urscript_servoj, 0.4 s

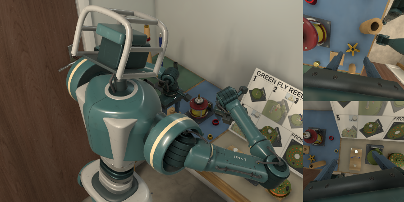R joints 59 40 -64 122 -129 92 53, 448 -118 199, 40 11 -91, 31 -95 2, 110. L joints 60 47 -83 111 -114 84 -25, 395 186 75, 0 1 -100, -100 -1 0, 64. Torso joints 461. Base. Camera -523 -843 1336, 47 60 -65, 76 -65 -4
servoj([1.0305, 0.6989, -1.1246, 2.1307, -2.2451, 1.6141, 0.9212]) # right
rq_move(1) # right
servoj([1.0544, 0.8210, -1.4443, 1.9321, -1.9933, 1.4664, -0.4431]) # left
rq_move(107) # left
set_torso([0.461])
set_base([0.000, 0.000, 0.0000])

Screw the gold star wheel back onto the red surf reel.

servoj([1.0048, 0.8084, -1.0881, 2.2013, -2.2142, 1.6155, 0.9363]) # right
servoj([1.0132, 0.7936, -1.4640, 1.8780, -2.0218, 1.4169, -0.4580]) # left
set_base([0.000, 0.000, 0.0005])
